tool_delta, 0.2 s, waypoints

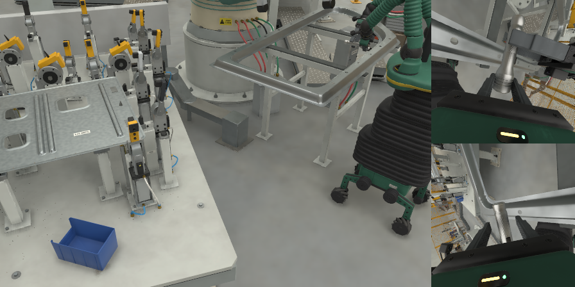R 902 935 2381, -47 71 -53, 47 70 53, 65. L 971 933 2323, 36 71 61, 41 -70 58, 41. Base. Camera 1442, 0 59 80, 100 0 0

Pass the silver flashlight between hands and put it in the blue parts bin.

R499500489 L500500499500500500490
